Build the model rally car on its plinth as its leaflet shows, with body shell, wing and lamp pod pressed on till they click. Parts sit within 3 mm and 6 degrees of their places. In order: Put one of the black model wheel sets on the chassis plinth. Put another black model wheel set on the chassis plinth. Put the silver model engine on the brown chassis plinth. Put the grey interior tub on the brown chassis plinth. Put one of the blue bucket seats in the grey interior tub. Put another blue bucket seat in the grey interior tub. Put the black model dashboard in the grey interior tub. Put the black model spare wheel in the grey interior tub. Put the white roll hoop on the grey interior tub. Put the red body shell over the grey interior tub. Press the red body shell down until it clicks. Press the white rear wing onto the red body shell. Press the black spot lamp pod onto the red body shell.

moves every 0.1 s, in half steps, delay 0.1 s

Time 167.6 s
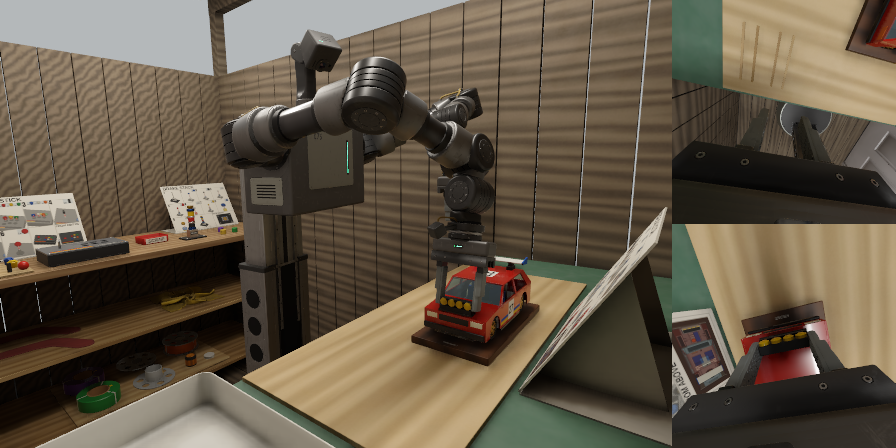C508 R558570430486598484426500568063e519471423 L590544540500600500433500426042e614454591

hold
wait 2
R500500500
R500498500
hold
hold
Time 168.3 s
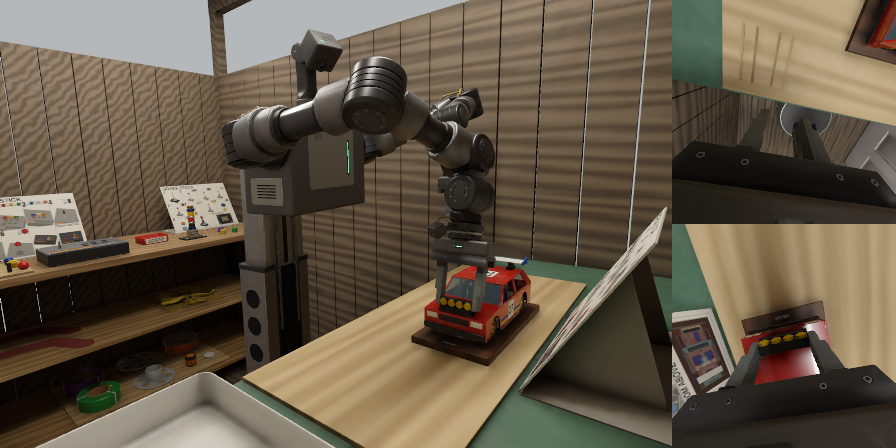C508 R558570430486598484426500568063e518471423 L590544540500600500433500426042e614454591

hold
hold
hold
R500498500500500500511
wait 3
R498496499 L500500500500500500510
R498490499
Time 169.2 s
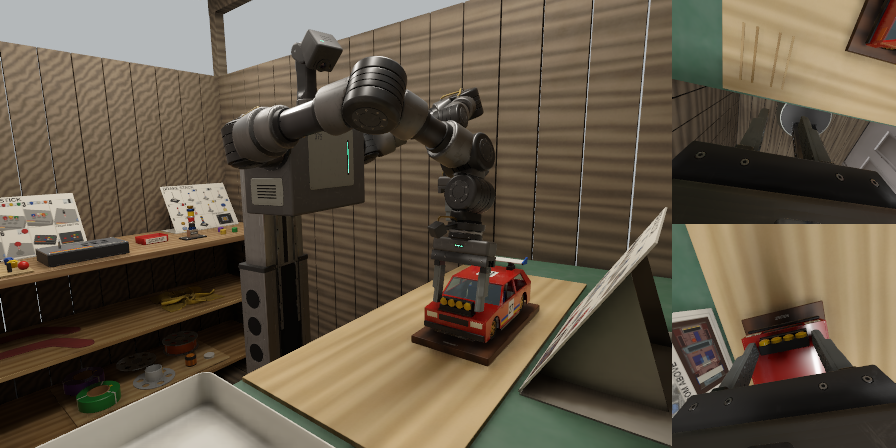C508 R558569430486598484426500568074e518471423 L590544540500600500433500426042e614454591

R498472499 L500500500500500500519
R497450501
R490428498e484438502 L500500500500500500510
R478414496e471416502
R451406487500500500536e450404491 L497500501500500500510
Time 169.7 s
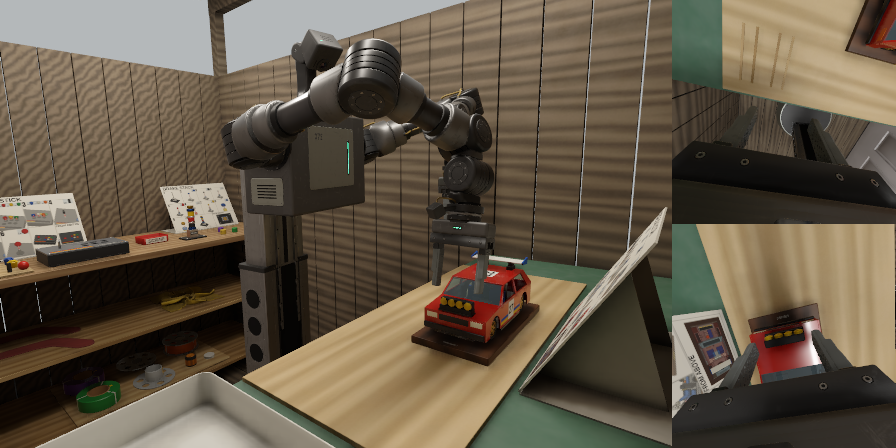C508 R556556430486598484426500568074e515459423 L590544540500600500433500426071e614454591

R423404478e424412470
R404406471e405416463 L498498499500500500510
R396414468e398416471
R409434475e410432482 L498500499500500500509
R437460484
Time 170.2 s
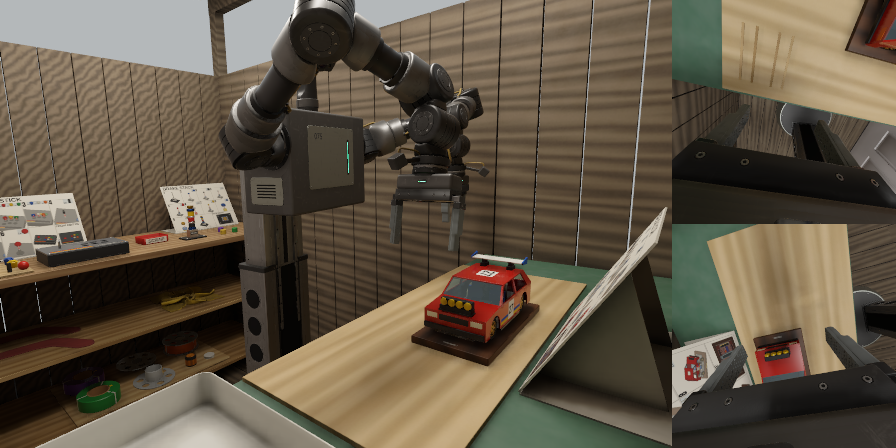C508 R535535423487598484426501568110e493439416 L589544540500600500433500426100e614454591

R466482493 L501500503500500500510
R487494495
hold
hold
hold
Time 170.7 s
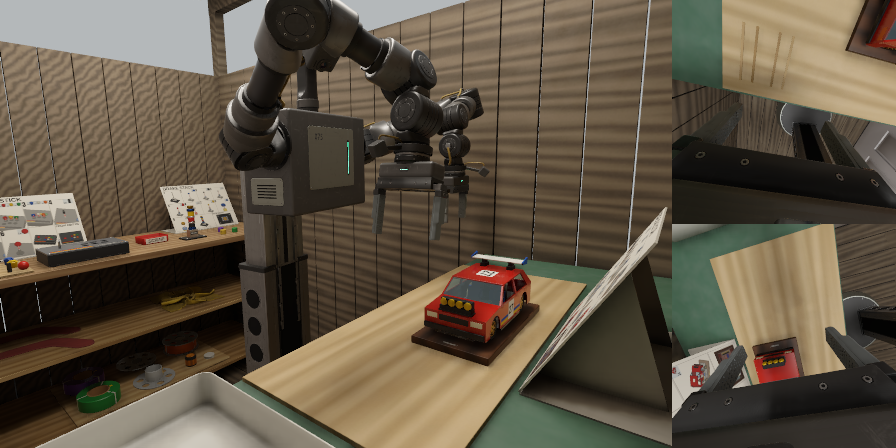C508 R531533422486598484426500568110e488437415 L590544540500600500433500426110e614454591

hold
L500500500
hold
hold
hold
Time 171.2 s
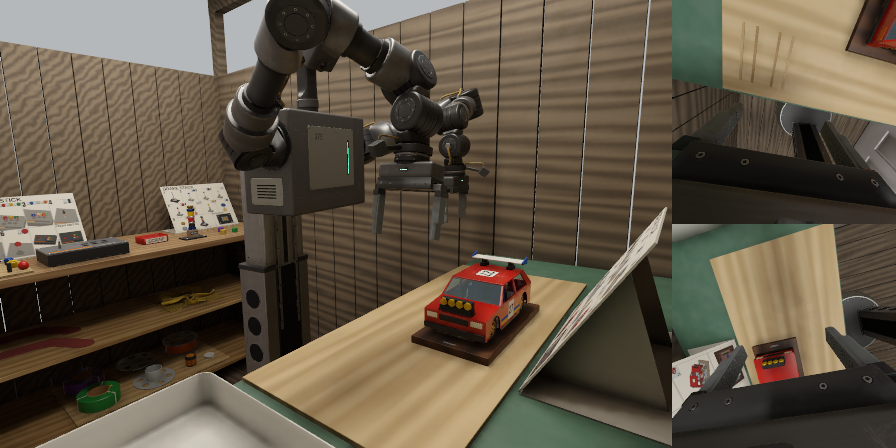C508 R531533422486598484426500568110e488437415 L590544540500600500433500426110e614454591

hold
hold
hold
hold
hold
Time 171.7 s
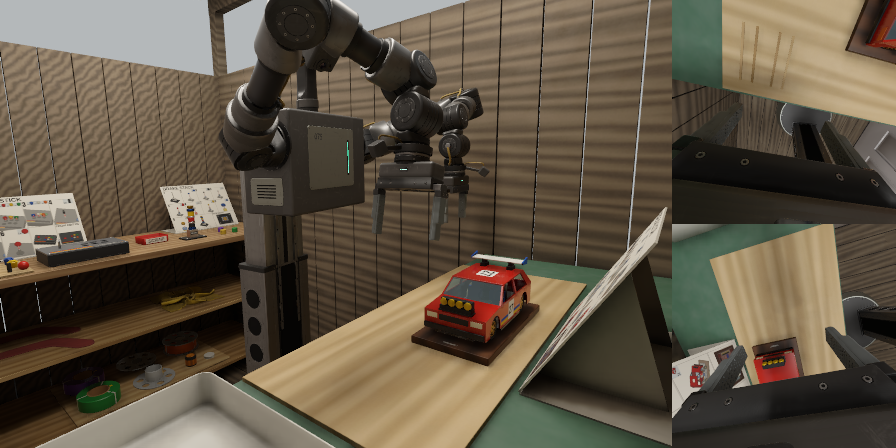C508 R531533422486598484426500568110e488437415 L590544540500600500433500426110e614454591

hold
hold
hold
hold
hold
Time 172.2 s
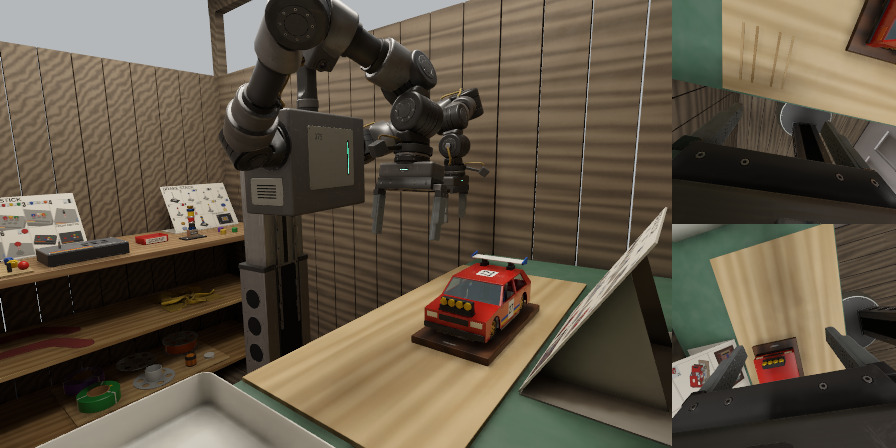C508 R531533422486598484426500568110e488437415 L590544540500600500433500426110e614454591

done
